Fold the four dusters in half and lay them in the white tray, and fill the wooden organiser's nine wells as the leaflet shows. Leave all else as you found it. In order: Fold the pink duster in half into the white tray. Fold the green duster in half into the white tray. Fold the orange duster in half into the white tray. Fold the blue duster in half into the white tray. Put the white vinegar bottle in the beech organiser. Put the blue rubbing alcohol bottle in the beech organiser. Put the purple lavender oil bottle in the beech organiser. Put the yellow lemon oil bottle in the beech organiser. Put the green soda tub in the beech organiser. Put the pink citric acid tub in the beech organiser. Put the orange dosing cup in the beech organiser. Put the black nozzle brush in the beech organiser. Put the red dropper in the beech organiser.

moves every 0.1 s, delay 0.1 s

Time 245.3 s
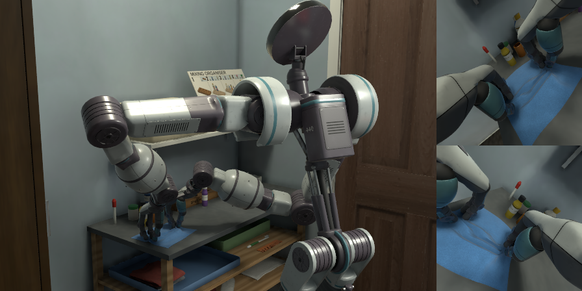C511 R458680732499600500412499548002t519549653i530567656m506576653e589663738 L437679701499600502566502425013t522455651i529426653m506418654e421554596

R501503500 Lt501495498i500504499
R501503500i499487496m500499500 Lt500495499m500504499
Rt504514496m500498500 Li500502499m500504499
hold
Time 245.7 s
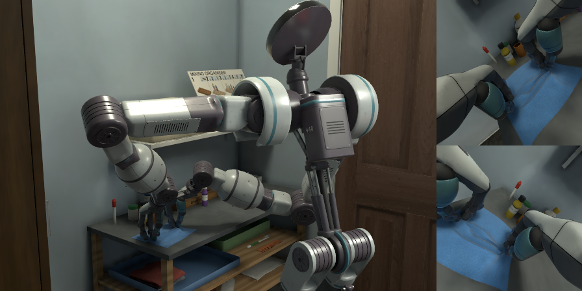C511 R458680732499600500412499548000t519551653i530567656m506575653e589663738 L437679701499600502566502425005t523450650i529430652m506419653e421554596

Ri499487495 Li500502500m500504500
Rt504515495i499486495m500498499 Lt500498500
R501502501 Li500502500
R501503501 Lt500497499i500503499m500504499
Lm500505499
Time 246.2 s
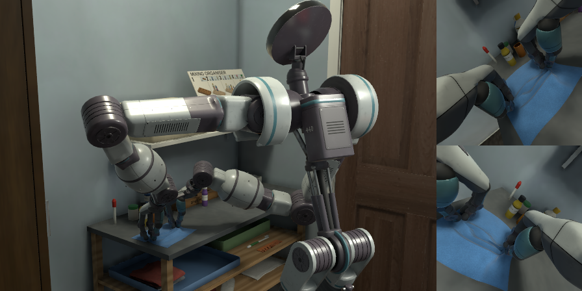C511 R458680732499600500412499548000t519552653i531566656m506574653e589663738 L437679701499600502566502425002t523448650i529431653m506421654e421554596

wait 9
R501502501
L500501499
hold
hold
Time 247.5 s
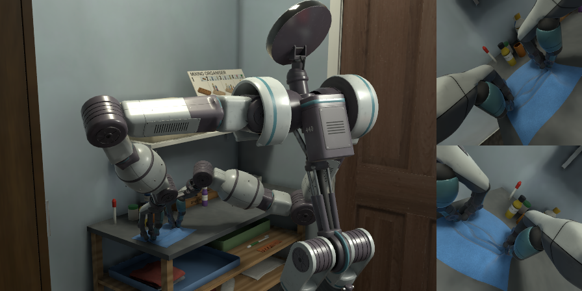C511 R458680732499600500412499548000t519552653i531566656m506574653e589663738 L437679701499600502566502425000t523447650i529432652m506424653e421554596

Lt499498500
R501502501
R501501501 L500500500i500503500m500501500
R501500501 L500499500t500497499
R500499501 L500498500i500504499m500502500
R500498500 L500497500t500496499i500505499
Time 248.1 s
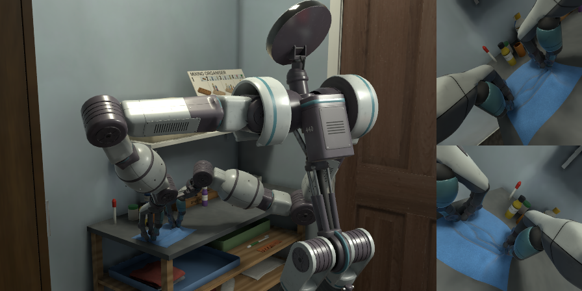C511 R458680732499600500412499548000t519552653i531565656m506574653e589663738 L437679701499600502566502425000t522447650i529432653m506426653e421554596

R500498500m500499500 L500496500
R500496500t504510497 L500495500m500501500
R500495500 L500495500t501495498i500505498m500501500
R500494500 L500494500m500501500
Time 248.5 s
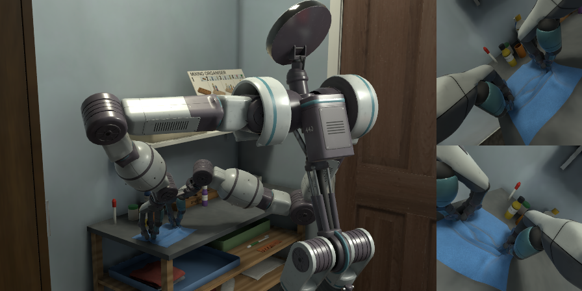C511 R458678732500600500412499548000t518555652i531563655m506573653e588663738 L437677701499600502566502425000t522447651i529433654m506427653e421552596

R500494500 L500493500m500501500
R500494500 L500494500t499505502i500500501m500500501
Lt499503502i500501501m500502501
Ri499492496 Lt500502502i500502501m500503501
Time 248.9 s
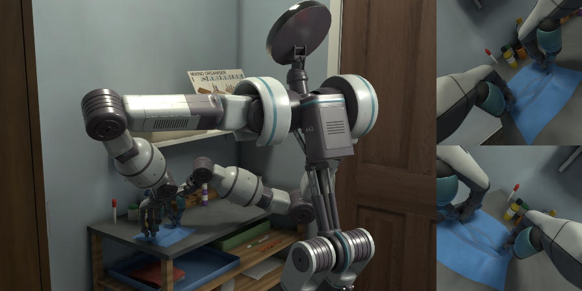C511 R458676732500600500412500548000t517555652i531563655m506573653e587662739 L437675701499600502566502425000t522448651i530432654m506428653e421549596

R500500500i499493496 Lt500499501i500503500m500504500
Rt505508497i499495497 L500500500t500506500i500495500m500498500
R500499500t504499499i499500498m500502500 L500499500t500509500i500489500m500493500
R500498500t503485501i500510500m500505501 L500498500t500512500i500488500m500490500
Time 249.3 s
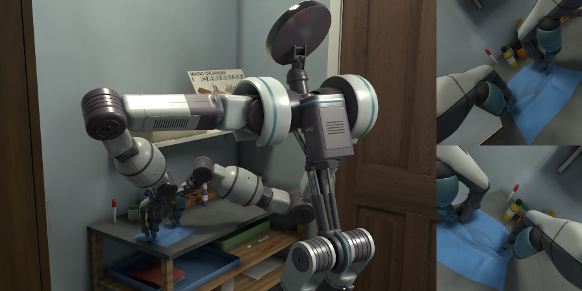C511 R458676732500600500412500548000t518557652i531565655m506573653e587662739 L437675701499600502566502425000t521452653i530433655m506431654e421549596

Rt503479502i501512500m500507502 Lt500509500i500491500m500492500
Rt502482502i500514501
hold
Rt501497500i499503500
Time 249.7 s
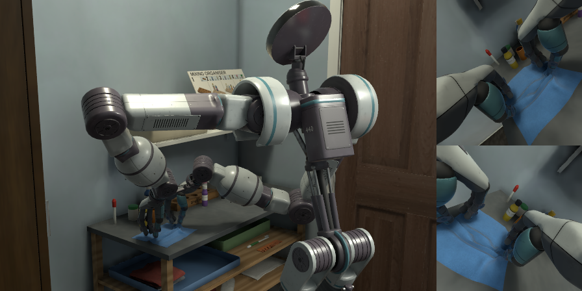C511 R458675733500600500412500548020t521538653i531577655m506579655e587662739 L437674701499600502566502425023t521463653i530420654m506421654e421548596

hold
hold
hold
R500503500 L500503500
R500506499 L500506501
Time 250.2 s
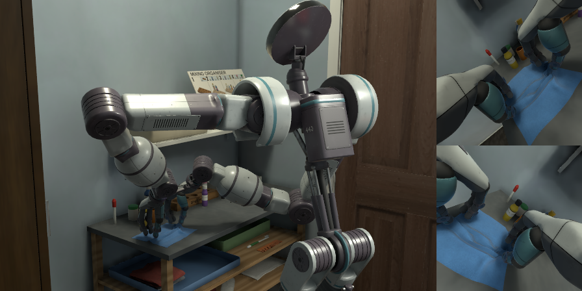C511 R458675733500600500412500548024t521536653i530580655m506580655e587662739 L437674701499600502566502425024t521464653i530420655m506420654e421548596

R500508499 L500507501
R500508500 L499507501
R500508500 L499507501
R500507500 L500507501
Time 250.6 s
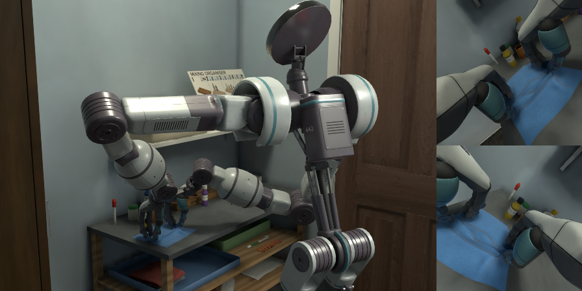C511 R458678732500600500412500548024t522536653i530580655m506580655e588663738 L437677701499600502566502425024t521464653i530420655m506420654e421551596

R500505500 L500504501
hold
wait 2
L500501500
R500502500 L500502500
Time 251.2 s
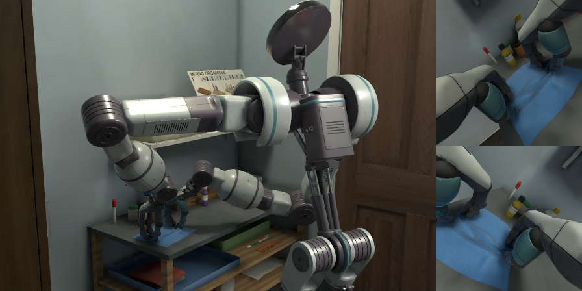C511 R458680732500600500412500548024t522536653i530580655m506580655e589663738 L437678701499600502566502425024t521464653i530420655m506420654e421554596

R500503500 L500502500
R500503500 L500502500
R501503499 L500502500
hold
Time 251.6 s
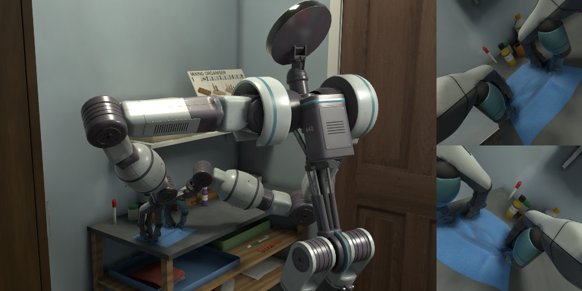C511 R458680732500600501412499548024t522536653i530580655m506580654e589663738 L437679702499600502566502425024t521464653i530420655m506420654e421554596

R500503500m499500500 Lt500501501
L500502500
R500503500
hold
L500503500500500500500t501502500
Rm500501501
hold
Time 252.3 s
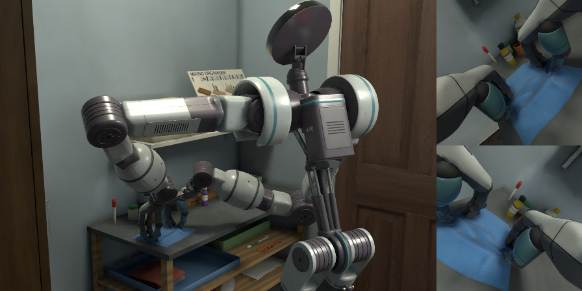C511 R458680732499600501412499548024t521536653i530580655m505580654e589663738 L437679701499600501566501425023t521463653i530420655m506420654e421554596

Rt500503500i500496500m501497500 L500502500t501497500i500503500m500503500
Rt500504500i500495500m500496500 Li500505500m500504500
Rt500504500i500495500m500496500 Lt500496500m500504500
R501502500t500504500i500495500m500496500 Lt500496500i500506500m500504500
Rt500504500i500494500m500501500 L499501500500500500500t501495500i500506500m500504500
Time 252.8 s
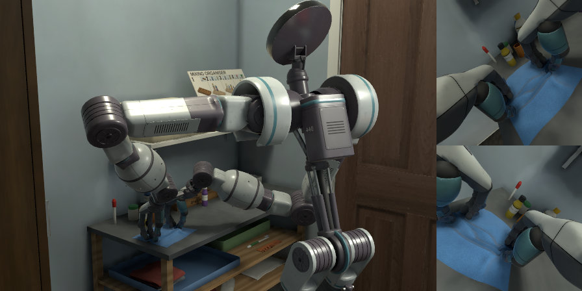C511 R458680732499600501412499548017t522539653i530575655m505578654e589663738 L437679701499600501566501425018t521462653i530424655m506424654e421554596

Rt500504500i500494500 Lt501495500i500506500m500504500
R500503500t500504500i500494499 L499502501500500500500t500494500i500507500m500504501
Rt500504500i500493500 Lt500499499i500506499m500504500
Rt500505500 Li500507499m500505500
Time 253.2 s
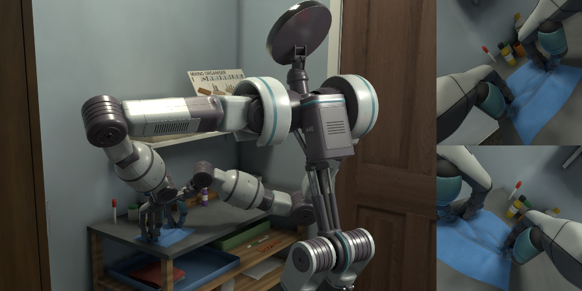C511 R458680732499600501412499548011t522543653i530570655m506578654e589663738 L437679701500600501566501425011t521460654i530430655m506428655e421554596

Rt500505500i500494500 L499501501i500506499m500506499
Rt500506500i500494499 L499501500i500505500m500505500
Rt500507499 Li500504500m500505500
R500502501t500506498i499494498m500499500 L499502500m500505500
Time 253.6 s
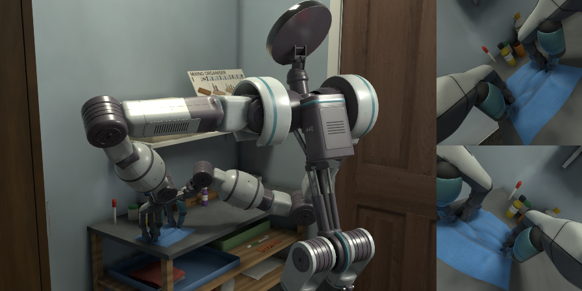C511 R458680732500600500412499548007t521545654i530565656m506578654e589663737 L437679701500600501566501425004t521460653i530437655m506435654e421554596

Rt501509497i499491497m500498500 Lt500496499i500502499m500500499
Rt501512496i499489496m500497499 Lt501492499i500504499m500501499
R500502500 L500501500t501489498i500506498m500501499
hold
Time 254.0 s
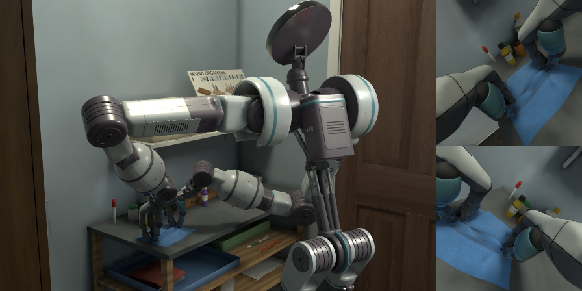C511 R458680732500600500412500548005t521545654i530564655m506577654e589663738 L437679701500600501566501425001t521460653i530439654m506438654e421554596

R500503500 Lt501491498m500502500
Lt501490498i499506498
L500502500
R500502501 Lm500502499
Lt501490497
hold
R500503500
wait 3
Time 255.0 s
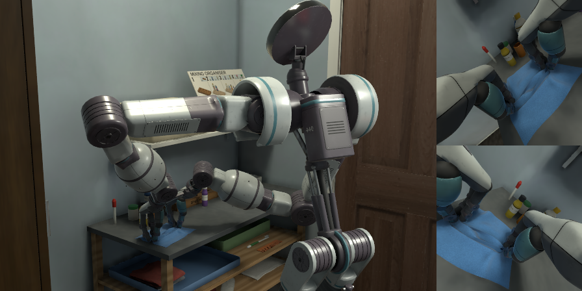C511 R458680732500600500412500548004t521546654i530565656m506576653e589663737 L437679701500600501566501425000t521457653i530439655m506440653e421554596

hold
R500502501 L499501501
R500501501
L499500500
hold
R500500500
R500499500 L500499501
R500497500 L500497500
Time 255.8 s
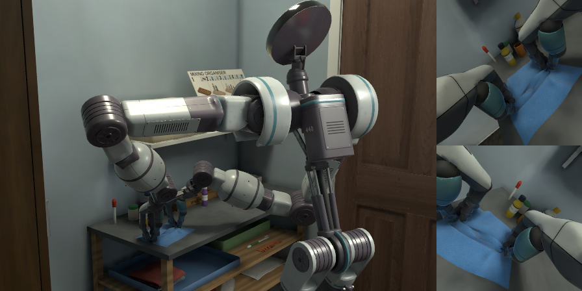C511 R458680732500600500412500548004t521546654i530565656m506576653e589663737 L437679701500600501566501425000t521457653i530439655m506440653e421554596

R500496500 L500496500
R500495500 L500495500
R500495500 L500495500
R500493500 L500493500
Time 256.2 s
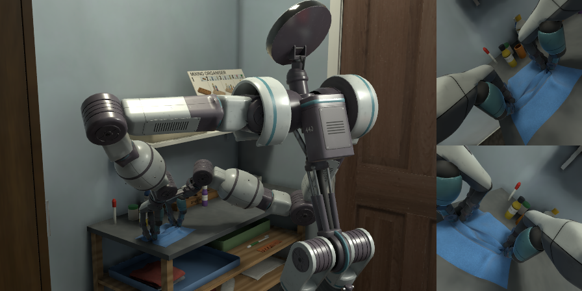C511 R458678732500600500412499548004t521546654i530565656m506576653e588663738 L437677701500600501566501425000t521457653i530439655m506441653e421552596

R500492500 L500492500
R500491500e496496508 L500491500
R500491499e496494512 L500491500
R500494500e498495509
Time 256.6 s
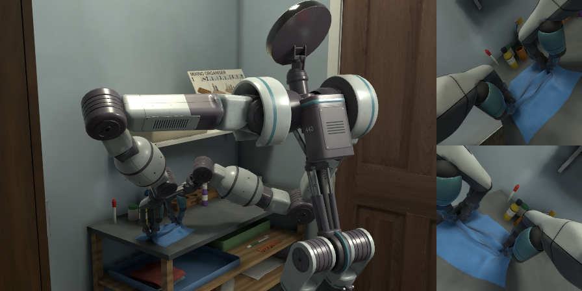C511 R458675732500600501412499548004t521546654i530565656m506576653e587662739 L437673701500600501566501425000t521457653i530439655m506441653e421549596

R500498500e499498503 L499498500
L500500500
hold
hold
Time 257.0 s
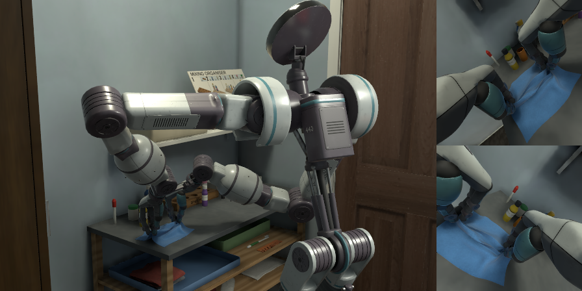C511 R458674732500600500412500548004t521546654i530565656m506576653e587661741 L437672701500600501566501425000t521457653i530439655m506441653e421547596

hold
R502494499 L499494501
R503488498 L498488502500501500500
R504484498 L498485503500502500500
R504485497 L499486503499502499500
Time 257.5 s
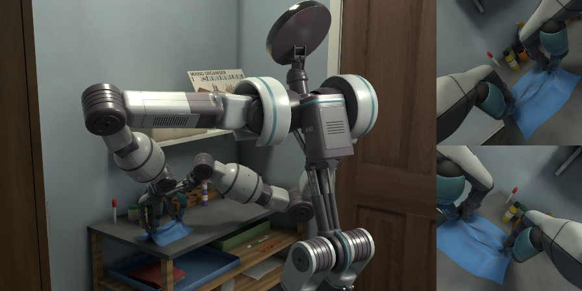C511 R459671732500600500412499548004t521546654i530565656m506576653e586661741 L436670702499600501565501424000t521457653i530439655m506441653e421545596

R504485497e495497504 L498486503
R503485498e495492514 L498485504500502500500
R504486501e496488523 L500486504
R505486504e497490519 L503486504500501500500
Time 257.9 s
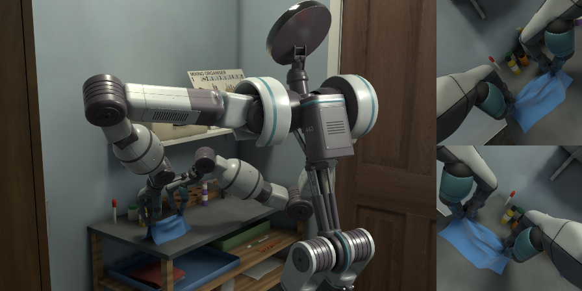C511 R461665731500600501412499548004t521546654i530565656m506576653e585659744 L436663703500600500563500423000t521457653i530439655m506441653e422538596

R506488505499501499500e498495510 L505488504500501500500
R505486504 L505486505500502500500
R504486504 L505487505
R504487504 L505487505
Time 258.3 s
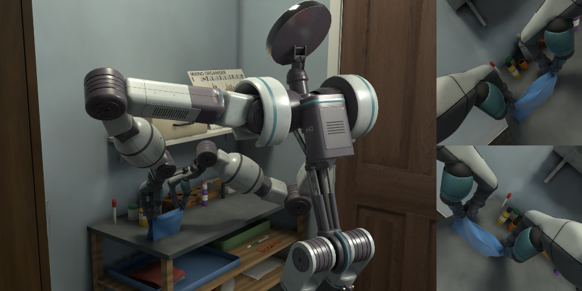C511 R463658733500600500413500549004t521546654i530565656m506576653e584656750 L438657705500600500561500421000t521457653i530439655m506441653e422534597

R505487504500501500500 L505487505500501500500
R505488504 L504487505
R503493503 L503493502
hold
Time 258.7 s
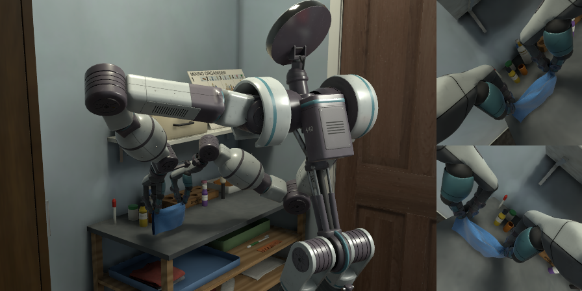C511 R465654734500600500413500550004t521546654i530565656m506576653e583656751 L439652707500600500561500421000t521457653i530439655m506441653e423531597

L500500500
hold
hold
hold
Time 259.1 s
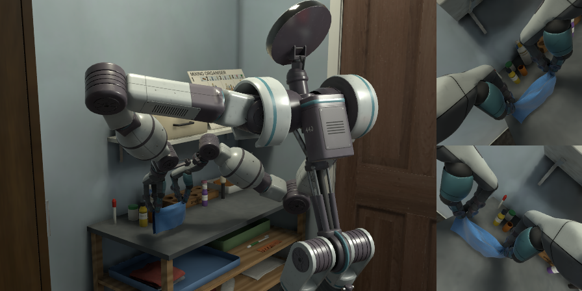C511 R465653735500600500413500550004t521546654i530565656m506576653e583655751 L440652707500600500561500421000t521457653i530439655m506441653e423531597

hold
hold
hold
hold
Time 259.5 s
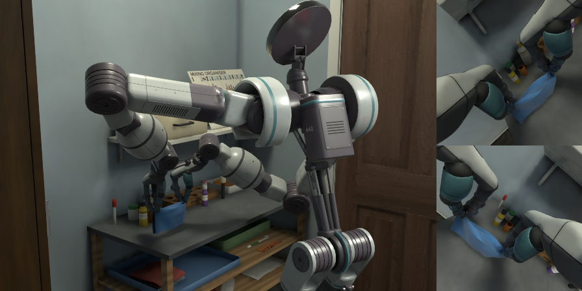C511 R465653735500600500413500550004t521546654i530565656m506576653e583655751 L440651707500600500561500421000t521457653i530439655m506441653e423531597

hold
hold
R502499502 L501500502500501500500
R509499510 L508500510
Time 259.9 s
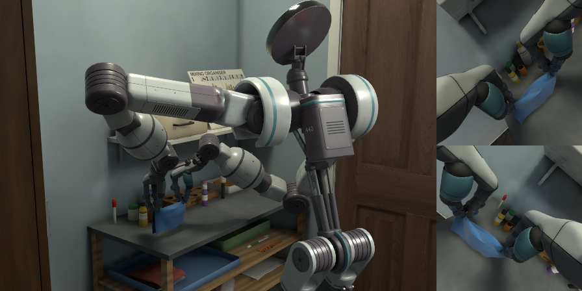C511 R465653735500600500413500550004t521546654i530565656m506576653e583655751 L440651707500600500561500420000t521457653i530439655m506441653e423531597

R516500520500501500500 L516500520500502500500
R520501525 L521500525
R521501526500501500500e523499514 L521500526500502500500
R521500526500501500500 L521500525500502500500
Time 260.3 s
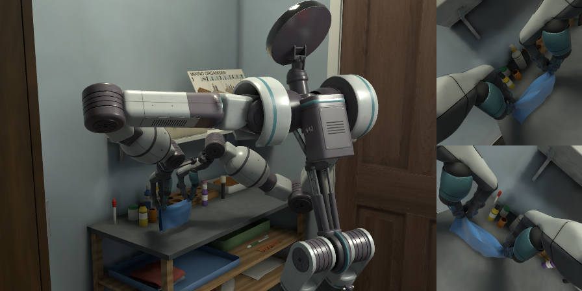C511 R472653743500600500414500551004t521546654i530565656m506576653e589656754 L446651716500600500559500419000t521457653i530439655m506441653e420545597

R520500525500501500500 L521500525500502500500
R520500525500501500500e523495517 L520500525500502500500
R520500525500501499500e526487529 L520500525500503500500
R521499526500502499500e526486528 L520500526
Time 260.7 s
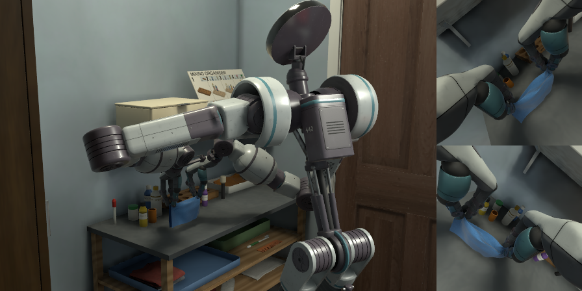C511 R481653755500600500415500552004t521546654i530565656m506576653e602653764 L456651727501600500556500417000t521457653i530439655m506441653e422581601

R521499526e526492518 L521500526500502501500
R521501525e526497511 L521501525500502501500
R520500525500501500500e525497509 L521500525500502500500
R520500525e525496508 L521500525500502500500
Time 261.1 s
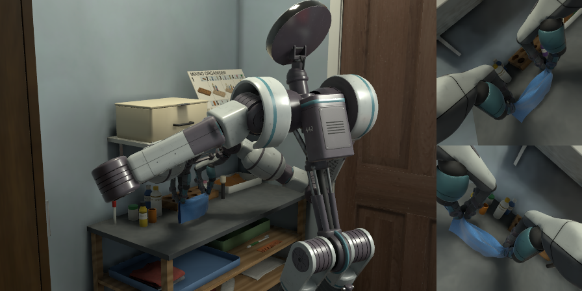C511 R489653764500600500415500553004t521546654i530565656m506576653e610651769 L463651737500600500553500415000t521457653i530439655m506441653e424599609

R520499526500501500500e525495508 L520499526501502500500
R521500525e525495508 L520500526500502500500
R521500525500501500500e525495507 L521500525500502500500
R521501525500502500500e525495506 L521500525500503501500
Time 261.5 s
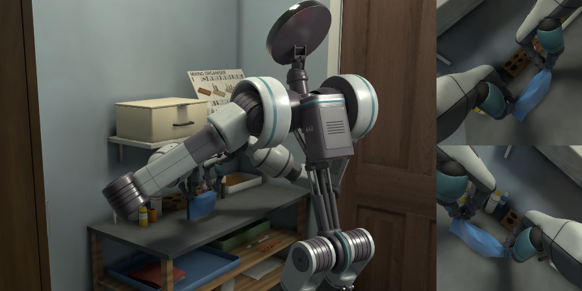C511 R498653775500600500416500554004t521546654i530565656m506576653e621649773 L472651748501600500551500414000t521457653i530439655m506441653e429616623

R521500526 L520500525
R521500525500501500500 L521500525501502501500
R520499526500502500500 L522499526502502501500
R521499526 L522499526502502502500
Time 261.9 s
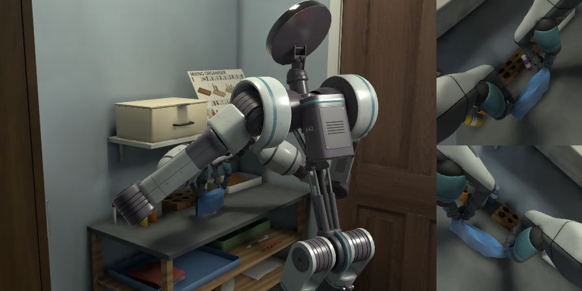C511 R506653786500600500417500556004t521546654i530565656m506576653e631646775 L481651759499600501548501412000t521457653i530439655m506441653e434627638

R521499526500502500500 L521500526502502503500
R521499526500502500500 L522500525502502503500
R521499526500502500500 L522499525502502502500e513512533
R521499526500502500500 L521499526502502502500e512510533
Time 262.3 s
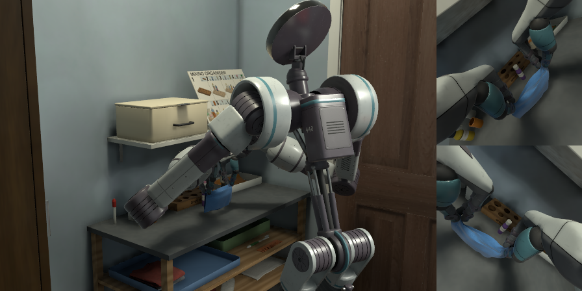C511 R515652797500600500419500559003t520546654i530565656m506576653e640643777 L490651770496600503545505411000t521457653i530439655m506441653e440635653

R521499526500502500500 L521499526502502502500e514509532
R522500525500502500500 L522500525502502502500e515509531
R520499524500502500500 L520499524502502502500
R512500515 L513500515
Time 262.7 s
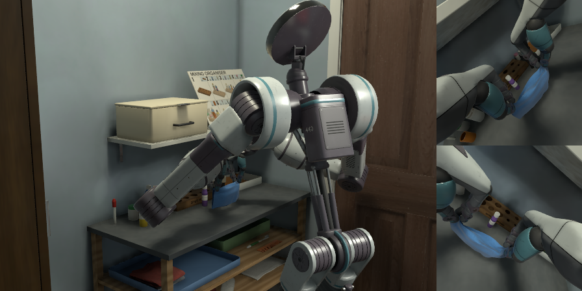C511 R524652808500600500421500561003t520546654i530565656m506576653e650640778 L499651781493600506543508410000t521457653i530439655m506441653e446639667

R504499506 L504499506501500501500
hold
hold
hold
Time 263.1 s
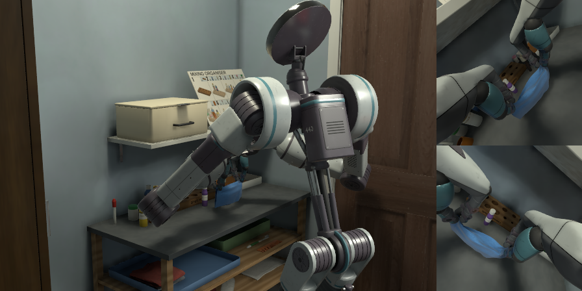C511 R526652810500600500421500562003t520546654i530565656m506576653e652639779 L501651783492599507542510410000t521457653i530439655m506441653e448641672

L501500500
L501500500
R501500501 L501500500
hold
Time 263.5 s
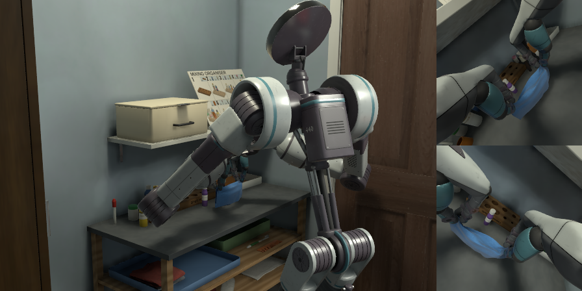C511 R526652811500600500421500562003t520546654i530565656m506576653e652639779 L501651783492599507542510410000t521457653i530439655m506441653e448641671

R500500500
hold
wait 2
Re498504496
Re491514487
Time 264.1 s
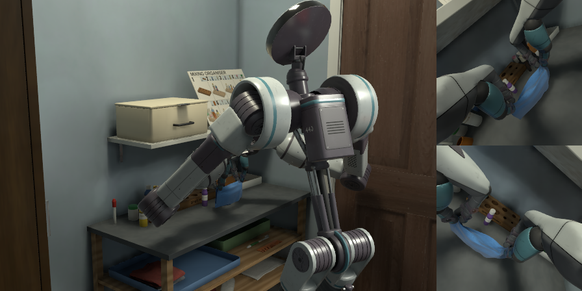C511 R526652811500600500421500561003t520546654i530565656m506576653e652639778 L501651783492599507542510410000t521457653i530439655m506441653e448641672

Re485523479
Re481526476
Re479526475
Re477525475 L500499500
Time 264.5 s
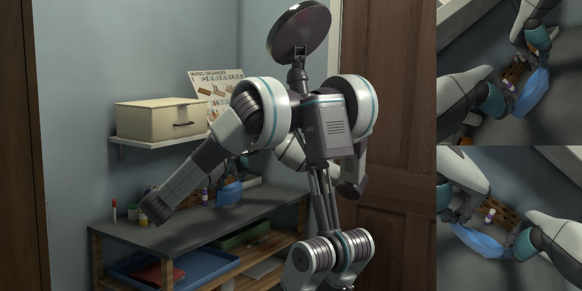C511 R526652811500600500421500561003t520546654i530565656m506576653e647646771 L501651783492599507542510410000t521457653i530439655m506441653e448640671

Re476523474
Re476521475
R500500500e483513482
Re492506492
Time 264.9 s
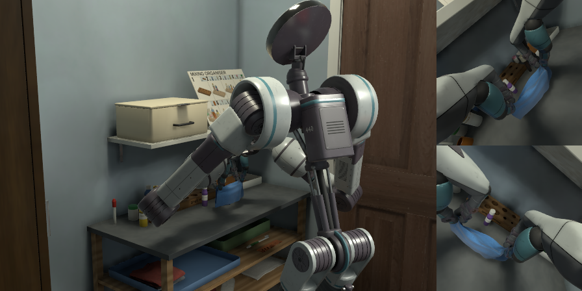C511 R526652811500600500421500562003t520546654i530565656m506576653e637656760 L501650783492599507542510410000t521457653i530439655m506441653e448640672

hold
hold
hold
hold
hold
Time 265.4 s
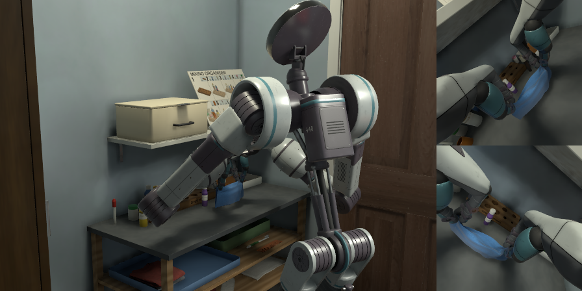C511 R526652811500600500421500562003t520546654i530565656m506576653e635658758 L501650783492599507542510410000t521457653i530439655m506441653e448640672

hold
hold
R507500511500502501500 L507500512500502501500
R514500523501505502500 L514500523501503502500
R518500530501507502500 L518500530502504503500
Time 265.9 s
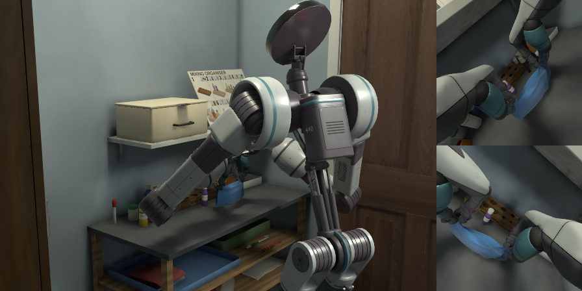C511 R528652814499600501423499563003t520546654i530565656m506576653e636657759 L503650786491599507540510409000t521457653i530439655m506441653e449641673

R517500530501507502500 L518500530502504503500
R516499528501506502500 L516499528502504503500e510498527
R516500527501506501500 L516499527502504503500e510497526
R516499527501506501500 L517499528502504503500e511498526
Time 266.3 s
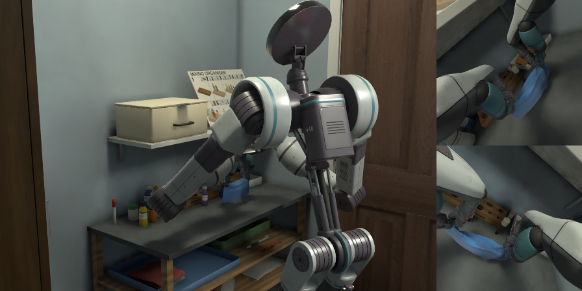C511 R535652826497600502429497570003t520546654i530565656m506576653e640656760 L510650799487599510535514407000t521457653i530438655m506441653e455641685

R517499529502506502500 L517500528502504502500e513498525
R517500528502506502500 L517501528502504502500e513498523
R517499528502507502500 L516499529502504503500e513496523
R516499528501507502500 L516499528502504503500e513496523
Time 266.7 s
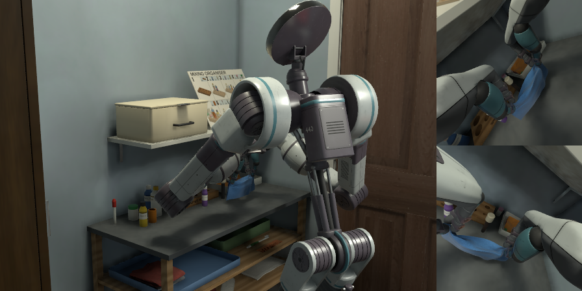C511 R542652838495600504436494576003t520546654i530565656m506576653e643655761 L517650811484598513529517406000t521457653i530438655m506441653e460640696

R516500528501507502500 L516500528502504503500e513496522
R512500529501508502500 L513500529502503503500e512496521
R509499530502509503500 L509500530502502503500e512494520
R507500530502509504500 L507500530503501502500e511494519
